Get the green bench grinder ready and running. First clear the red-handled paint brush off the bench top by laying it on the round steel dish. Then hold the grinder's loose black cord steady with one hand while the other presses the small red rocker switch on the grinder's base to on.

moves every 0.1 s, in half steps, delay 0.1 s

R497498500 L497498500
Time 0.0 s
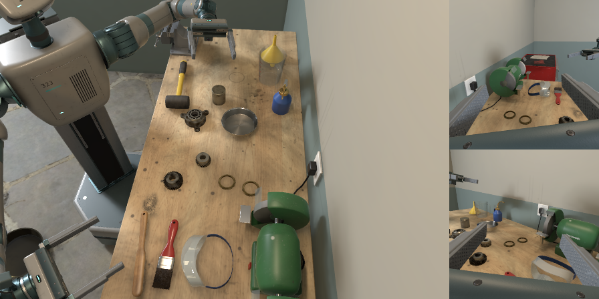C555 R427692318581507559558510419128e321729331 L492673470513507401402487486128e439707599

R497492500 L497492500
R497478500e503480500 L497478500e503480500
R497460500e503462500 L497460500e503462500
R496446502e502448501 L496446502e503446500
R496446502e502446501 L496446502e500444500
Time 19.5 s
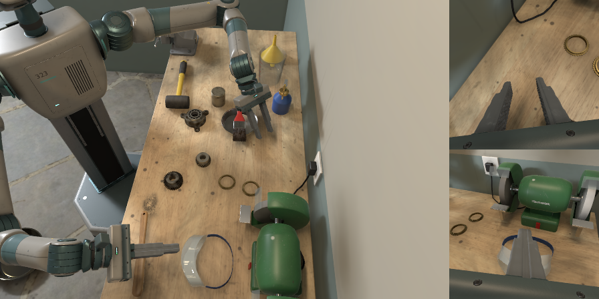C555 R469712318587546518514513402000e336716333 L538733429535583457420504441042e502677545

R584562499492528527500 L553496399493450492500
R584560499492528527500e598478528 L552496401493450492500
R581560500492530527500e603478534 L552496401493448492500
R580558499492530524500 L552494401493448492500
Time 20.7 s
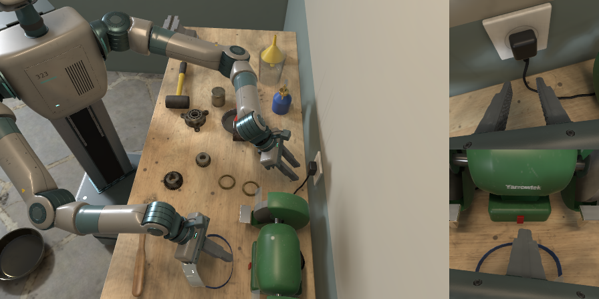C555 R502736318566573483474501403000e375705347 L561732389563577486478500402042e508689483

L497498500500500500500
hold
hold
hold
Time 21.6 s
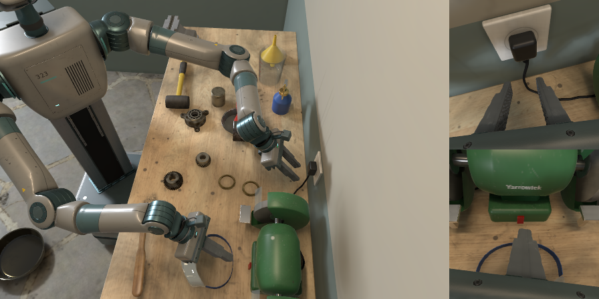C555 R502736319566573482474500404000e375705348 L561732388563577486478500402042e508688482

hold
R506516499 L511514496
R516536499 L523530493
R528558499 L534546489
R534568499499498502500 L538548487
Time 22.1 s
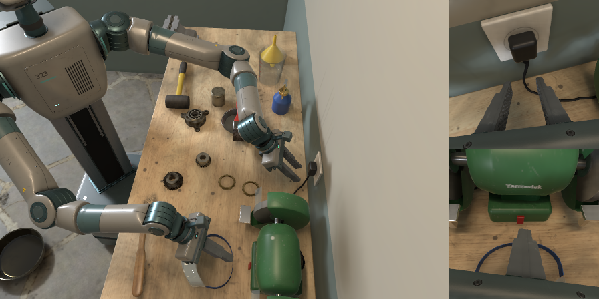C555 R502737318566573482474500404000e376705349 L562733388563577487479500402042e508688481

R531564499 L536544490
R527554498 L531534493498500499500
R521540499498500499500 L516522495
R518530496 L507510498498500499460
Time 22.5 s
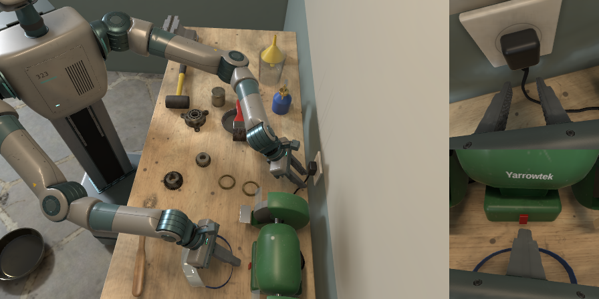C555 R509749318565574483475500403000e382706354 L569742386562577487479501402042e506691478

R515522497 L498502499498500499460
R514518495 L497498500500500500475
R508510499
L498496503
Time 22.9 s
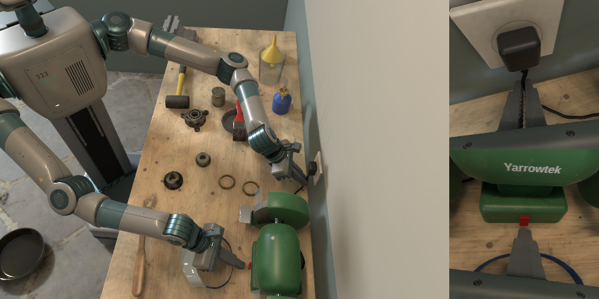C555 R512754317566573483475500403000e387704358 L570744385563577486479500402005e506692478

hold
hold
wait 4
R493496502
hold
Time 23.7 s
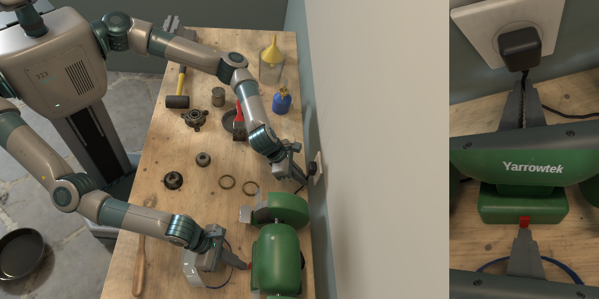C555 R513755317566573482475499403000e388703359 L570744386563577486478500402005e506692478

hold
hold
R495496504
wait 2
R498496503
R500496503
R505496504
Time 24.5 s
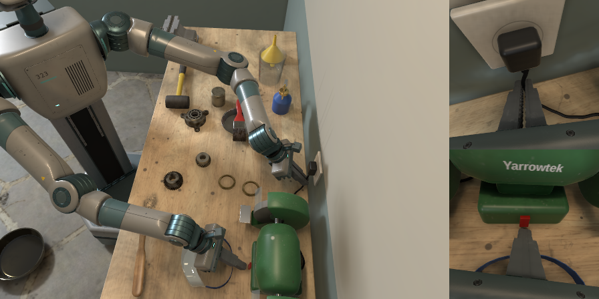C555 R513755317566573482474499403000e388704359 L570744386563577486478500402005e506692478

R506496502501500498500 L498496503
R504496501
R504496501
R502496501
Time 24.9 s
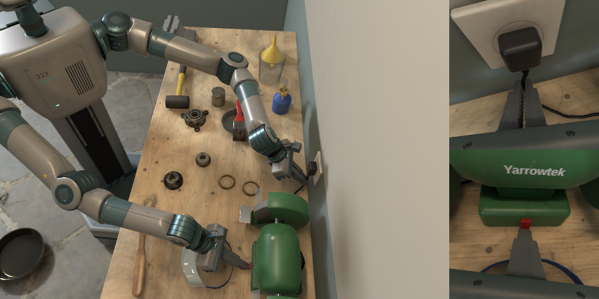C555 R514755317566573483475500403000e390702361 L570744386563577486478500402005e506692478

hold
hold
hold
L497496500
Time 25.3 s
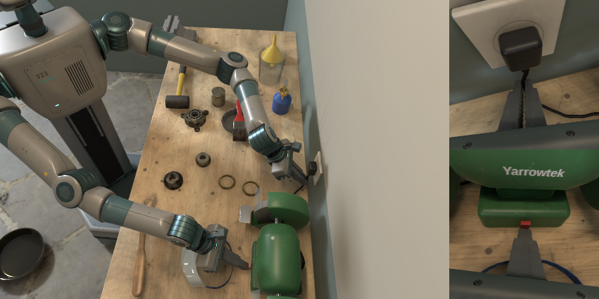C555 R515755317566573483475500403000e391701361 L570743386562577486478500402005e506692478

R498496503
R490490503
R479480504 L497496500498500499537
R466458504
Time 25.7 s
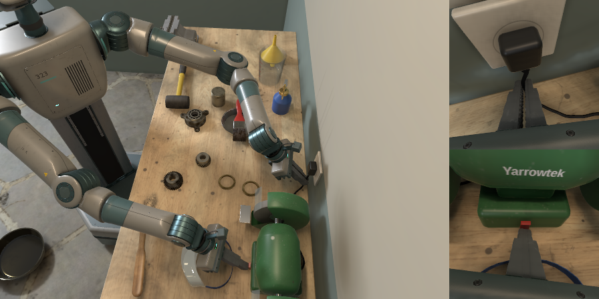C555 R515755317566573483475500403000e391701361 L570744386562577486478500402005e506692478

R457436507500500500540 L496496502
R452418506500500500540
R452410506500500500540 L494496501
R448410505500500500531e459494461 L485482503
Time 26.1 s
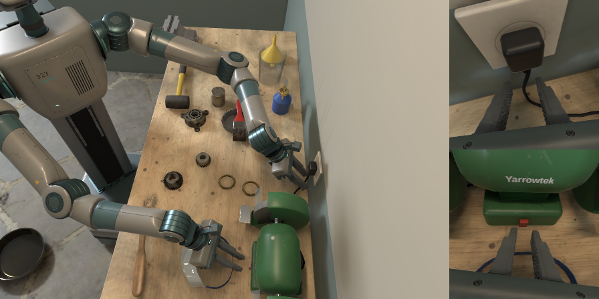C555 R510747318566573482474500403039e383704354 L570743386563577486479500402042e506692479

R445410505e460494464 L469464507500500500528
R442410506 L449436511
R441412507 L432416516
R448422505 L425406518
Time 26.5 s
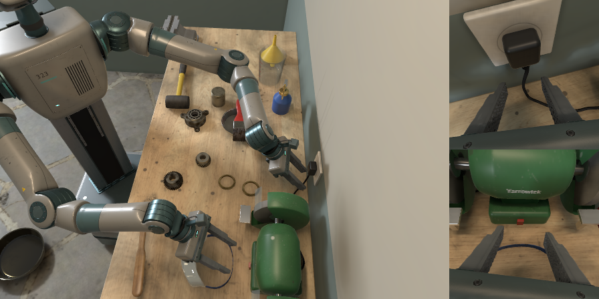C555 R502733318566573482474500403070e375704347 L567739387563576486478500402071e507691480

R458438505 L425406518
R472460504 L435422515
L450438512
L468462508
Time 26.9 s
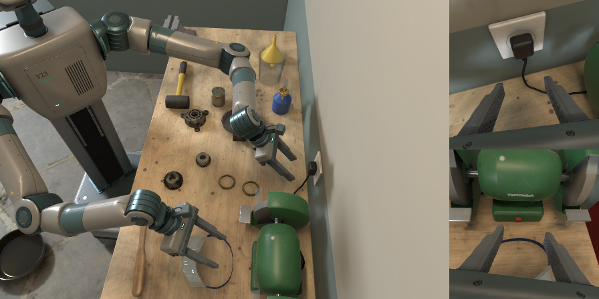C555 R494722319566573482474500403070e370702342 L555725389563576485478499402070e508686483

hold
hold
hold
hold
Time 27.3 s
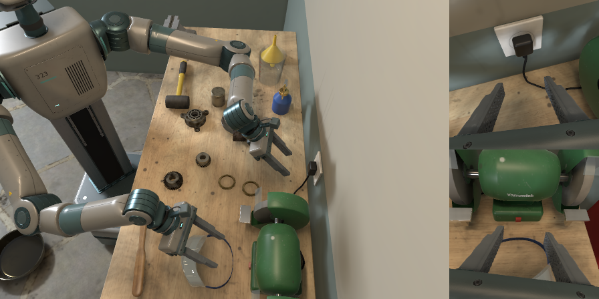C555 R494721319566573482474500403070e370701342 L552721390563577486478500402070e509684484

hold
hold
R497498500
L496496499
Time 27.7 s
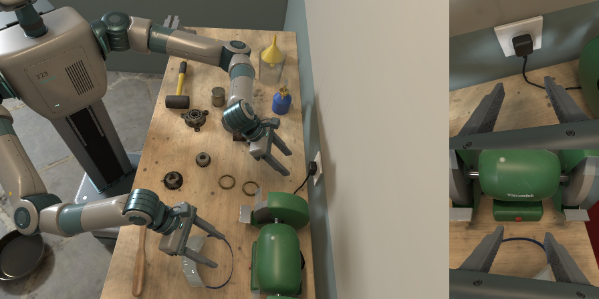C555 R494721319566573482474500403070e370701342 L552720390563577486479500402070e509684484

hold
hold
hold
hold
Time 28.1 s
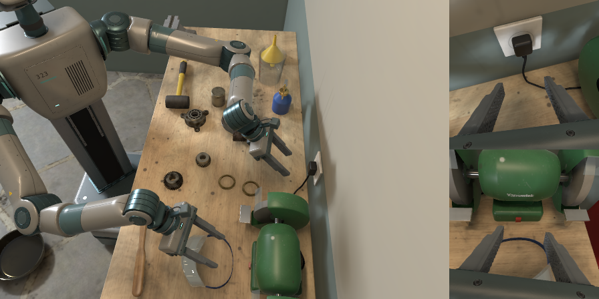C555 R494721319566573482474500403070e370701342 L552720390563577486478500402070e509684483

hold
hold
hold
R497498500
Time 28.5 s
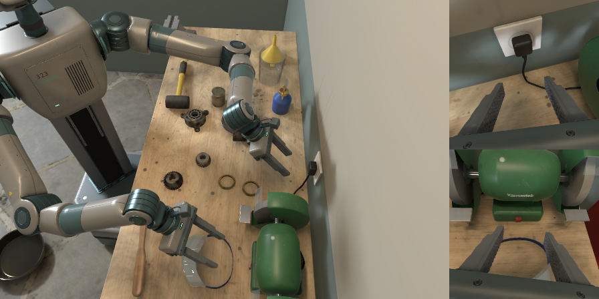C555 R494721319566573482474500403070e370701342 L552720390563577486478500402070e509684483

hold
hold
hold
hold
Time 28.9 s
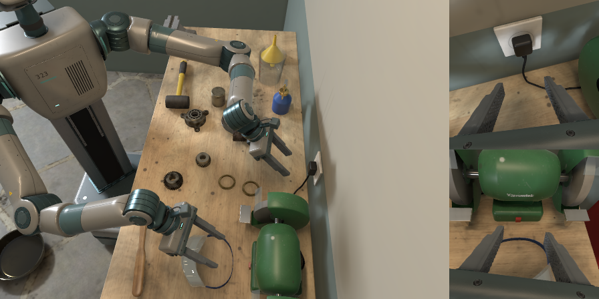C555 R494721319566573482474500403070e370701342 L551720390563577486478500402070e509684483

hold
hold
hold
hold
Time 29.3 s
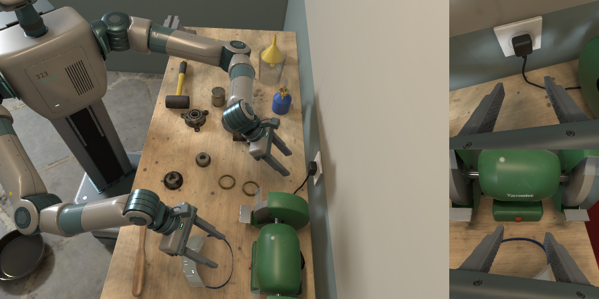C555 R494721319566573482474500403070e370701342 L551720390563577486478500402070e509684483

hold
hold
hold
hold
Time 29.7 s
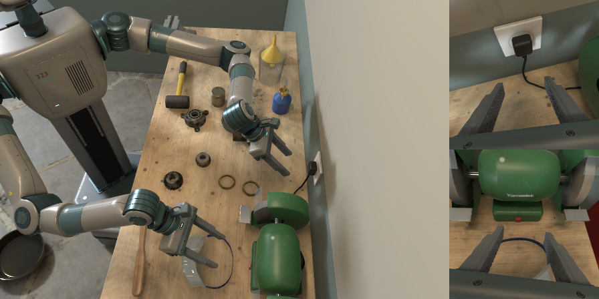C555 R494721319566573482474500403070e370701342 L552720390563577486478500402070e509684483

hold
hold
hold
hold
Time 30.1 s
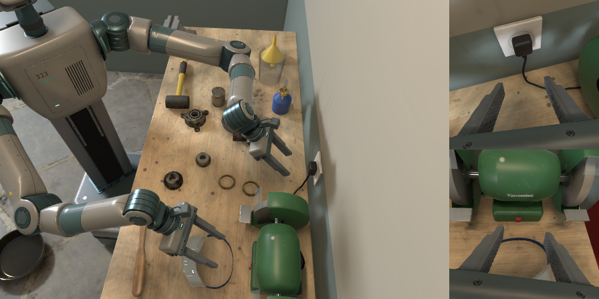C555 R494721319566573482474500403070e370701342 L552720390563577486478500402070e509684483

done
